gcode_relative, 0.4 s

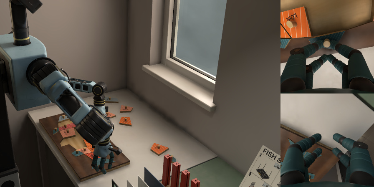R 266 -275 898, 0 0 -100, -87 -49 0, 23, tips 19 -19 131, 19 20 131, -19 20 131, -19 -20 131. L 414 68 870, -13 -12 -98, 31 94 -16, 7, tips 18 11 130, 19 -13 130, -19 -5 131, -19 7 131. Base. Camera -293 -1372 1872, 50 74 -44, 84 -55 3

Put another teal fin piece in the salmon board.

T1 G91 G1 X0.0 Y0.0 Z0.0 A0.0 B0.0 C0.0 S22.6
T2 G91 G1 X-0.3 Y4.1 Z-0.3 A0.0 B0.0 C0.0 S0.0
